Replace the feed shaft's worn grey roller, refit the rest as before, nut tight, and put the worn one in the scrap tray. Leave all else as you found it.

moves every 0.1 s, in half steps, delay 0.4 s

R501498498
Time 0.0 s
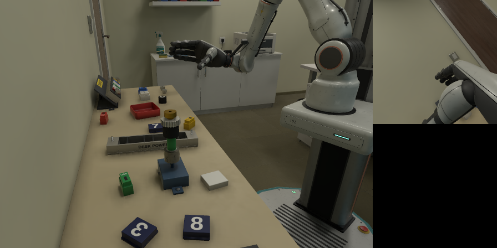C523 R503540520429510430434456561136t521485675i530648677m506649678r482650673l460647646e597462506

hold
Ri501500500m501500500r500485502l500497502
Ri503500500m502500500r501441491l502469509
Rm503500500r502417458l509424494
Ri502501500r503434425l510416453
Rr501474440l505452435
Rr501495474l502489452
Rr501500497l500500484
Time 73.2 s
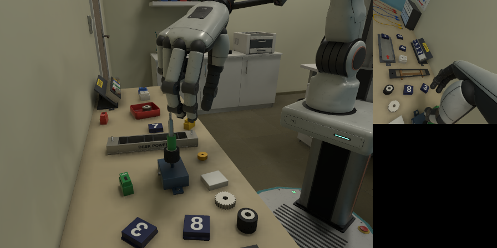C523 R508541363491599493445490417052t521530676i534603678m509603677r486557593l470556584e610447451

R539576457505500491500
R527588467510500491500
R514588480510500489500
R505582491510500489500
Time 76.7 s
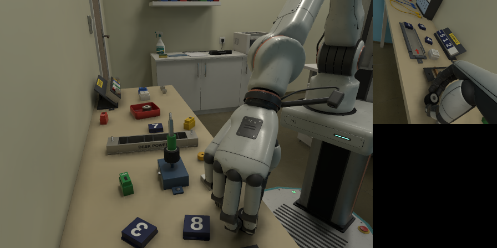C523 R529585340500600500445500417030t521539676i534589678m509591678r486557594l470556585e598456430

R496404511488498510500t501512497m500495498r500501496l500501497
R491402518488500510500t502513497m500494498r499501496l500501497
R479404529490500509500t502514497i498491498r499501496l500501497
R466410541493498506500r499501496l500501497
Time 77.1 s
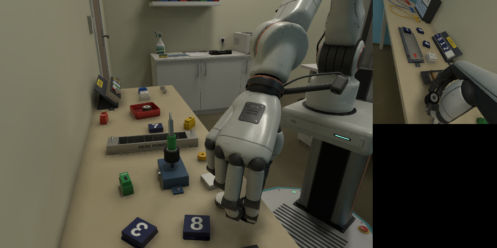C523 R529576340499600498445498417028t521540676i534589678m509590677r486557588l470557579e602453434

R453426553499498504500
R443440564502498501500t502515496r500502498l500501498
R436458570506500496500
R431472573509500493500
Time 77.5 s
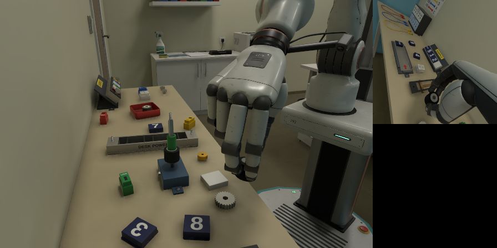C523 R526555343490599489446485417028t521541676i534588678m509590677r486558583l470558575e611448445

R426484575512500490500r499502499
R426490575515500488500
R434498570513500488500
R441500562510500491500
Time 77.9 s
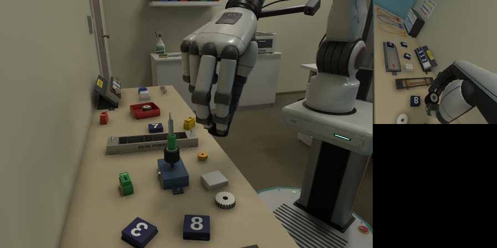C523 R515542356489599489447485416027t521541676i534588679m509590677r486560580l469559572e612447451

R454500549
R471498534503500499500
R487498519
R496500505
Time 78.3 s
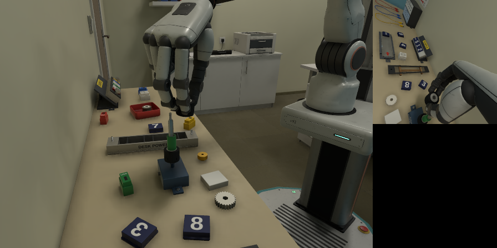C523 R500539372498600498447497415027t521541676i534589679m509590677r485561579l469560572e603449449

hold
R502498501
hold
hold
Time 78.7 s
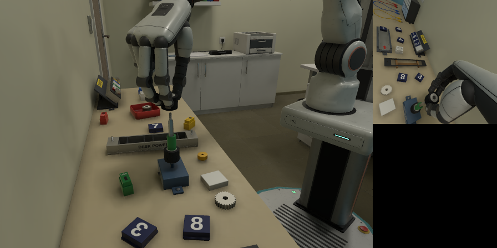C523 R492540380501600500447500415027t521541676i534589679m509590677r485561579l469560572e598451449

R504498501
hold
hold
hold
R502508501500504500500
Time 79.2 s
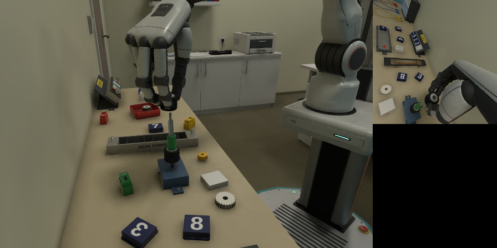C523 R492540379500600500447500415027t521541676i534589679m509590677r485561579l469560572e598451449

R503518503500508500500
R503526503500508500500
R502526501499508502500
R502526501
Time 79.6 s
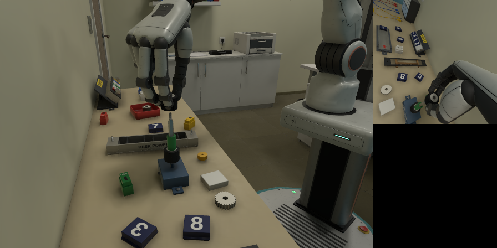C523 R492540379500600500447500415027t521541676i534589679m509590677r485561579l469560572e598451449

R502526501t503514497i499491497
R501532503
R501542503
R501536503
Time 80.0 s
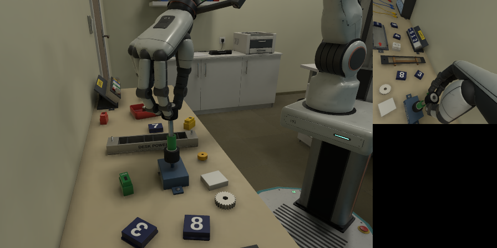C523 R493546380500600500442500419027t521541676i534589679m509590677r485561579l469560572e598451449

R501526503
R501512503
hold
hold
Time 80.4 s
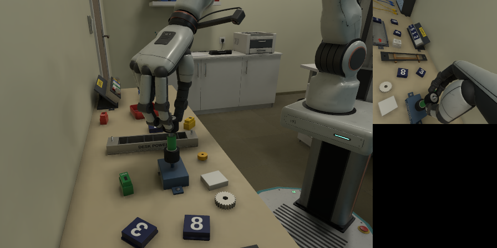C523 R493554379500600500442500419027t522540677i534588678m509590677r485561579l469560572e596452448

R502500501t501511497i498493498m500496499
R502498501t500504499i499498499m500499499
Rt500499500i500501500m500501500
Rt500499500i500501500m500501500
Rt500498500i500502500m500502500
R502494501t500498500i500502500m500503500
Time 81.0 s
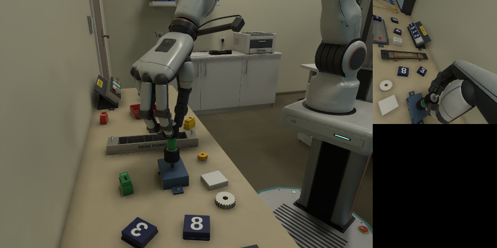C523 R492556379500600500442500419028t522540677i534588678m509590678r485561579l469560572e595452448

R501476503t500495500i500507500m500506500r500499502l500499502
R504452499t500491500i500513500m500511500
R517434489t500488500i500515500m500513500r500497508l501497507
R535430474t500492500r500498505l501499504
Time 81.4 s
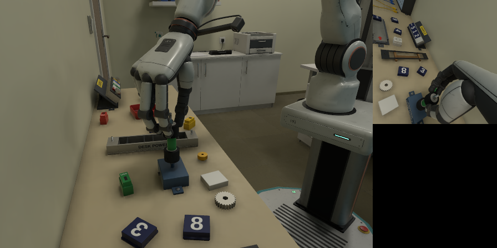C523 R493556380500600500442500419033t521538677i534591678m509592677r485561579l469560572e595452448

R556450459500500500500r501496506l501498507
R574478444497498501500r501498505l501499506
R582508438l501499505
R581528440r500500503
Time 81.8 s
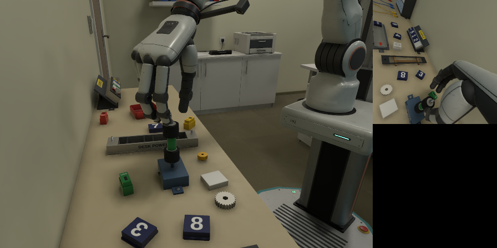C523 R495546378499600500442500419057t521527677i534606678m509605677r485558585l469557577e599451449

R568552448500496500500r499501502
R556574459r499501502l500500501
R537590473498498499500
R523598485499498497500
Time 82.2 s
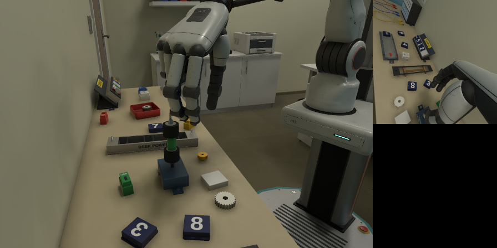C523 R510543365499600499442499418062t521525677i534608678m509608678r486556591l470556584e608448450

R508598495
R502592501499498497500
R501572503
R499554504500500500500
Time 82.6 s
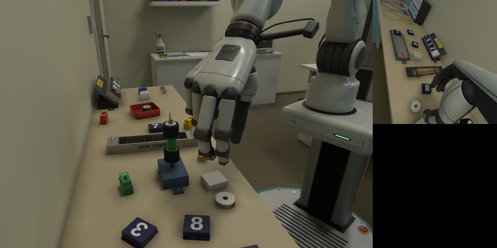C523 R521560357499600500444499417062t521525677i534608678m509608678r486557593l469556585e608448446

R499528504
hold
hold
R501498503
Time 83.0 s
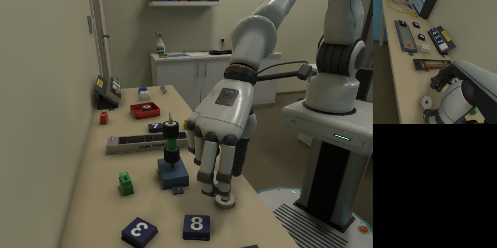C523 R522578356500600500445500416062t521525677i534608678m509608678r486557593l469556585e601452440

R501502503t500503500i499496500m500498501
R501510503t500505500i499494500m500496501
R501518503t500505500i500494500m500495500
R499522502t500505500i500494500m500494500
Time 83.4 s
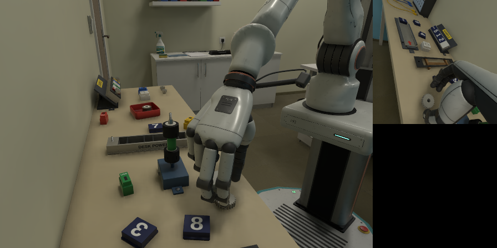C523 R522580356500600500445500416062t521525677i534608678m509608678r486557593l469556585e599453438

R499520502t500504500i500494500m500494500
R501516503t500504500i500494500m500495500
R501512503t500504500i500494500m500494500
Rt500505500i500494500m500494500
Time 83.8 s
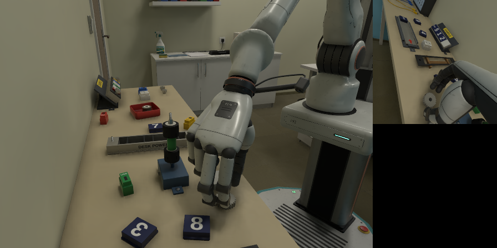C523 R522584357500600500445500416051t521530677i534602678m509603678r486557593l469556585e598454438

R501502503t500505500i500494500m500494500
Rt499500500i500497500m500499500
Rt500508498i499497498m500497498r500500499l501500499
Rt501515497i499494498m500494497r500501496l501501496
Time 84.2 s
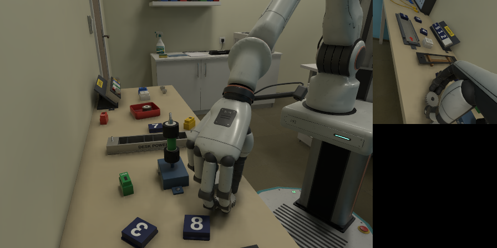C523 R521587356500600500445500417040t522534677i534594678m509595678r486557593l469556585e596455436

Rt501520495i499491497m499491496r500500496
Rm499492497r500500496l501501496
R500500500m500491498r500501496l501501497
R500496500r500501496l501501497
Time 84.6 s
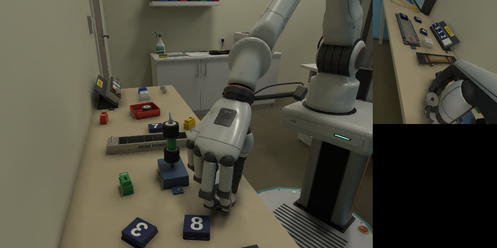C523 R522587357500600500445500417037t521535677i534592678m509594678r486557593l470556584e596455436

R502492501m500491497r500501496l500501497
R502476501
R501458503t502518496r500501496l500501497
R501436503
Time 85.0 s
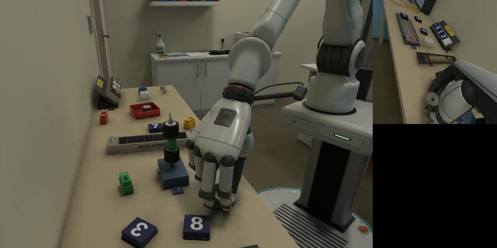C523 R522587357500600500445500417035t521536676i534591678m509593678r486557587l470557579e596455436

R499420502497502501500r500501497l500501497
R497408503497504501500
R495400509499504502500r499502498l500500498
R486400514500504500500
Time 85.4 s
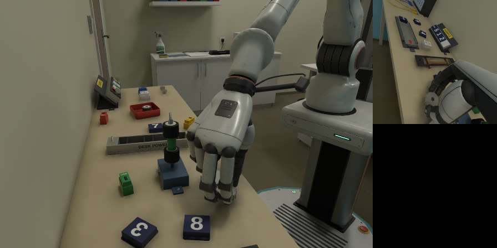C523 R522581357500600500445500417035t521536677i534591678m509593678r486558582l469559575e598453438

R475402523500506500500
R457414535
R443430545503504499500
R429454555503506497500
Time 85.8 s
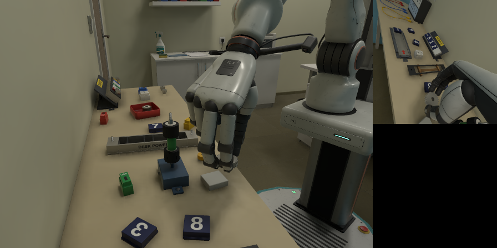C523 R521561357498600498443498418035t522536677i534591678m509593678r486560580l469559572e607449445

R426476558
R427492559501502498500
R437500551
R451500540502502501500
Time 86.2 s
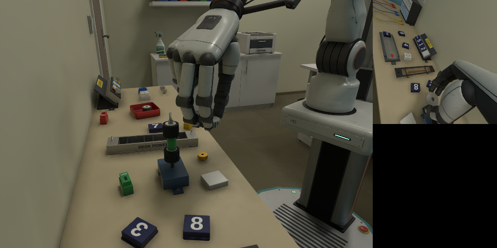C523 R511544365499600499440498420035t522536677i534591678m509593678r485560579l469559572e610447450

R469500527
R484498513
hold
hold
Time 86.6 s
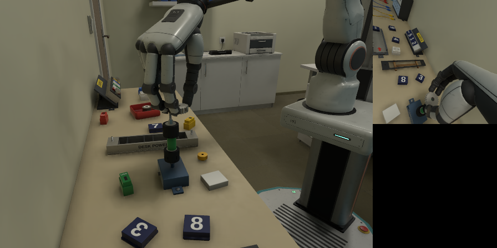C523 R496542377500600499438500421035t522536677i534591678m509593678r485560579l469559572e602449449

hold
R504510501500496500500
R504520501500494500500
R502528501500494500500
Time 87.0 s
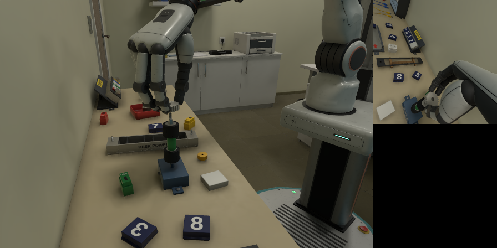C523 R492542379500600500438500422035t522536677i534591678m509593678r485560579l469559572e599450449

R502528501500494500500
R501526503
R501522503
R502512501
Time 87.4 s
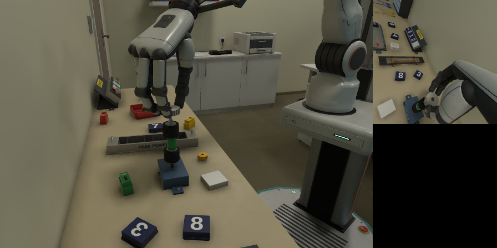C523 R493545379500600500440500420035t522536677i534591678m509593678r485560579l469559572e599451449

R502504501
hold
hold
R501500503t501510498i499496499m500496499
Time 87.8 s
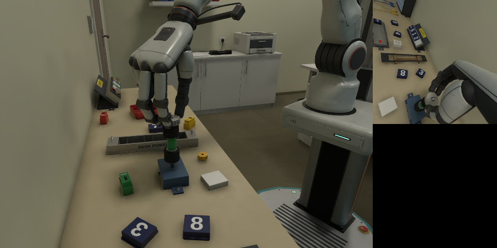C523 R493551379500600500442500419035t522536677i534591678m509593678r485560579l469559572e596452448

R501498503t501500500i500499500m500499500
Rt500499500i500501500m500501500
Rt500499500i500501500m500501500
Rt500498500i500502500m500502500
R502496501i500502500m500502500
R503476503i500502500
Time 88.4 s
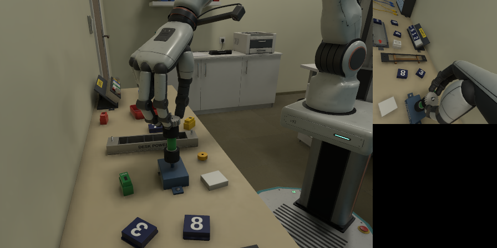C523 R492551379500600500442500419036t522535677i534592678m509593678r485560579l469559572e596452448

R508454507t499500500i500503500m500502500r500499502l500499502
R528448529t499502500i500503500m500502500r500499505l501498505
R549458552r500499505l502496506
R565484568498498499500i499501500r500498509l501498507
R568514572t500501500
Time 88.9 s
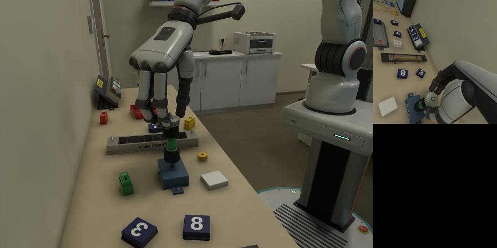C523 R493550379500600500442500418042t522532677i534594678m509596678r485560579l469559572e597451449

R558550562501498498500r500499506l501500505
R544578548503496499500
R529598532r500500503
R517604519501498498500l500500501
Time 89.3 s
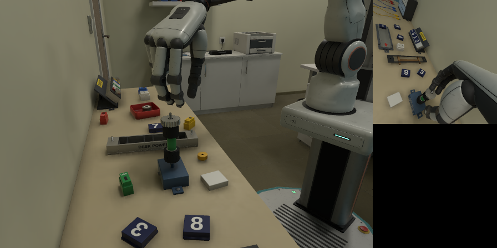C523 R502541389499600499442499418042t521534677i534597678m509598678r486558587l469556579e609447455

R507602509501498498500r500500501
R503592503
R502574501
R502552501
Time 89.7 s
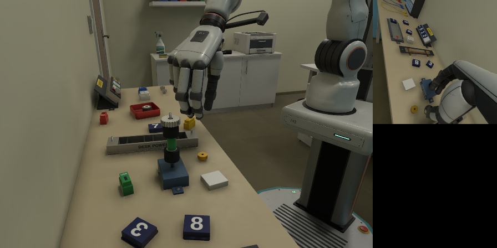C523 R511556399499600499444499417042t521535677i533598678m509598678r486557593l470555584e614446458

R504528501
hold
hold
hold
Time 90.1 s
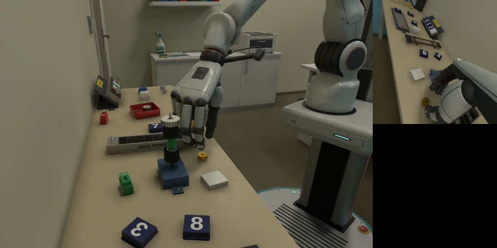C523 R512577400500600500445500417042t521535677i533598678m509598678r486557594l469555584e603448455

R499498502500498500500
hold
R500504500t500506500i500495500m500494500
R502514501
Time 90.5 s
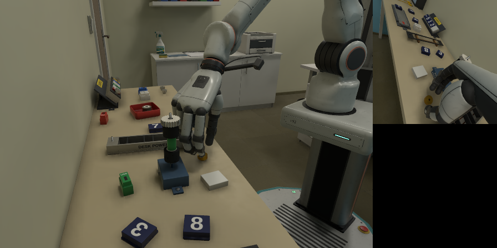C523 R512580400500600500445500417042t521535677i533598678m509598678r486557594l469555584e601449454

R502520501t500505500i500495500m500494500
R502522501t500505500i500495500m500494500
R502518501t500504500i500495500m500494500
R500514500t500504500i500495500m500494500
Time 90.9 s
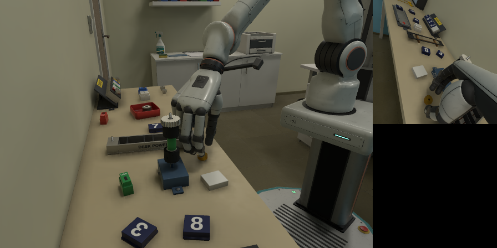C523 R512581400500600500445500416039t522536677i533596678m509597678r486557594l469555584e601449454

R500508500t500505500i500495500m500494500
R502504501t499505500i500495500m500494500
Rt500504499i500498500m500498499
Rt501512496i499495498m500495497r500501497l501500498
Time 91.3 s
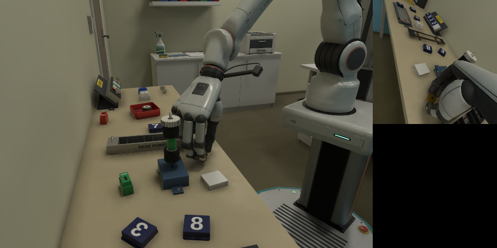C523 R512585400500600500445500416024t522543677i533589678m509588678r486557594l469555584e598450453

Rt502520493i498492496m499491495r500500496l501501496
Rt502522492i498490496m499489495r500500496
R502496501t502522493i498489496m499489495r500500496l501501496
R502492501r500500496l501501497
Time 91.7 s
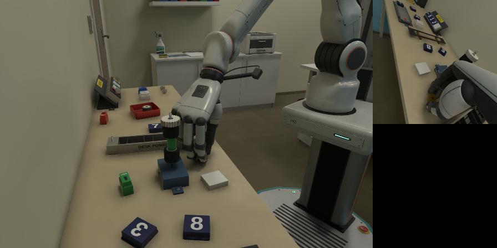C523 R512587400500600500445500416018t521545677i534585679m509584679r486557594l469555584e597451453

R500482500t501520494r500501496l501501497
R499466502r500501496l500501497
R501444503
R502422501r500501496l500501497
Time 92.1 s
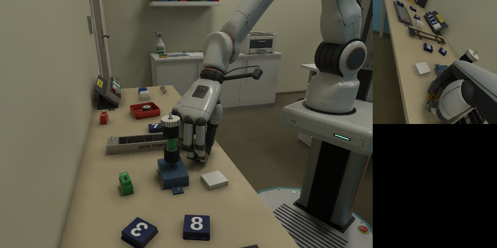C523 R512587400500600500445500416015t522548676i533585678m508583678r486557589l470557580e597451453

R500404500
R499396497r499501497l500501497
R492392493
R485392484r499502498
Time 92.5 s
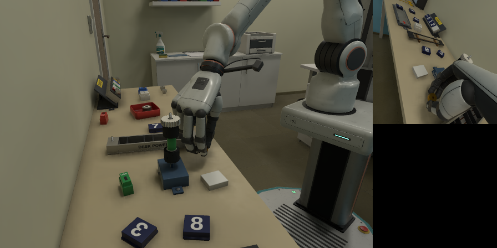C523 R512580400500600500445500416015t522548676i533585678m508583678r486558584l470558576e601449454

R469404469
R452428451
R442454438
R440482438
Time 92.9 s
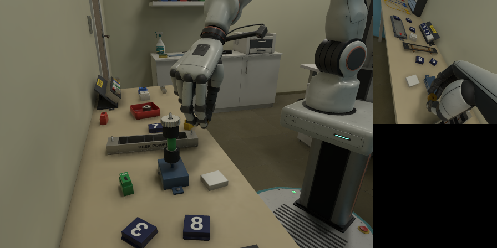C523 R512558399500600500445499416015t522548676i533585678m508583678r486559580l469559573e613446457

R446498444
R460502458
R477500475
R491498490
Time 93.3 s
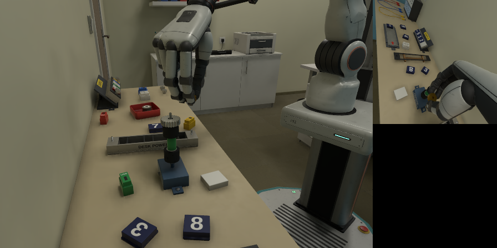C523 R502542390500600500445501416015t522548676i533585678m508583678r485560579l469559572e608447455

hold
hold
R501504503
R501510504499500502500
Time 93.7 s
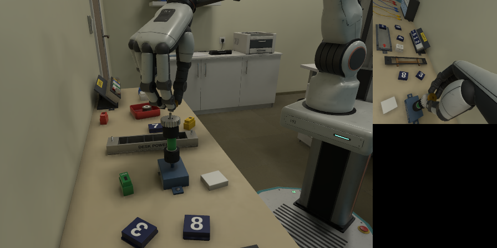C523 R493542380501600501446501416015t522548676i533585678m508583678r485560579l469559572e598451449

R501512503
R501510503
R501506503
hold
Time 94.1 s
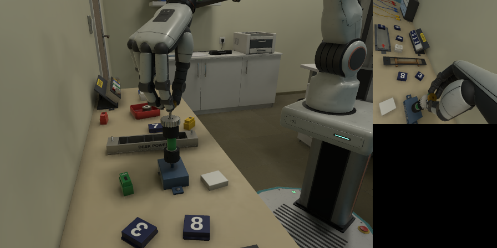C523 R493543380500600500446500416015t522548676i533585678m508583678r485560579l469559572e598451449

hold
R502504501
R502508501
R502506501
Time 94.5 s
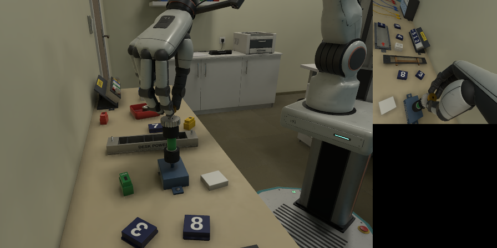C523 R492545380500600500446500416015t522548676i533585678m508583678r485560579l469559572e597451449

hold
R501498503
hold
hold
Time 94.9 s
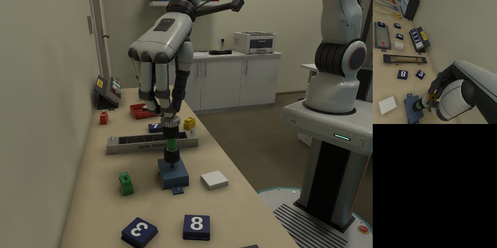C523 R493547380500600500445500416015t522548676i533585678m508583678r485560579l469559572e597451449

hold
R499498502
Rt500521494
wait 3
R499500502t500511497i499494499m500495498
R497500501t500500499i500499500m500499500
Rt500499500i500501500m500501500
R498500499t500499500i500502500m500502500
R496500492t500499500i500503500m500503500
R496500482t500499500i500503500m500503500
R509500463t499496499i500506500m500508500r500500504l501498504
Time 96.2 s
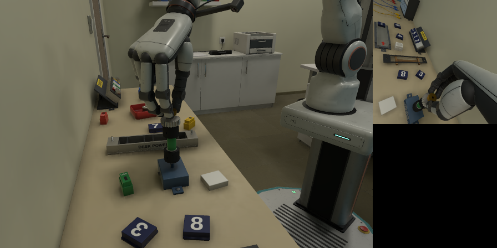C523 R492547380500600500446500416017t522546677i534585678m508583678r485560579l469559572e597451449

R528500453i500504500r500498505l500498504
R552500491t501506498r501496506l501497508
R559498543t501507498r500498507l500499505
R516496561t500502500m501500500r500499506l501500504
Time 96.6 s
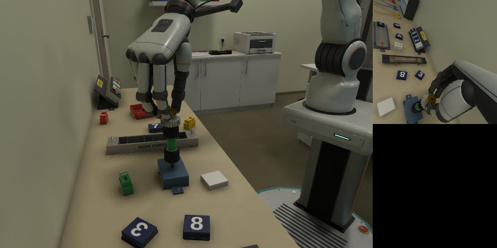C523 R491547378500600500446500416027t522539678i534588678m508586678r485560579l469559572e596452448

R460498551r500501505l501500502
R433504550r500500503l501500502
R437504549m498489497r500500503l500500502
R449502500m499493498l500500502
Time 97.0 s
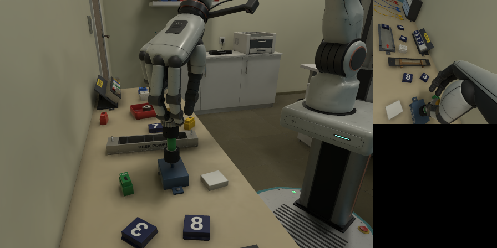C523 R500547377499600500445500416032t521540676i534593678m508593678r486557587l469556580e603449450

R463502448i498489498m500499500
R502500437i499497499m500502500l501499501
R535498462i499500500
R548496467i500501500m500501500
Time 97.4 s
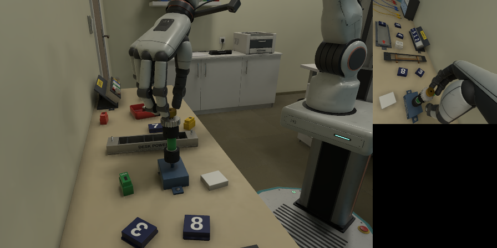C523 R490547386499600499446499416036t521540676i536602679m509593678r486557593l470556583e597451451

R553498460t508503500
R563500495t511510499
R561498542t507512498
R516498561t501503500
